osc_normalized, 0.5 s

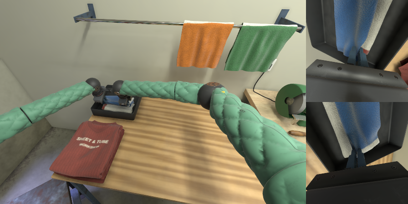R 893 188 858, 37 -5 -93, 92 -13 38, 6. L 917 353 858, 37 -6 -93, -92 13 -38, 8. Base. Head 0 41. Camera 151 6 1531, 75 0 -66, 0 -100 0

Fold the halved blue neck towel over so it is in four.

[0.083, -0.011, 0.325, 0.006, 0.092, 0.000, 0.87, 0.084, -0.014, 0.320, 0.018, 0.080, 0.009, 0.92, 0.000, 0.000, 0.000, 0.000, 0.000]
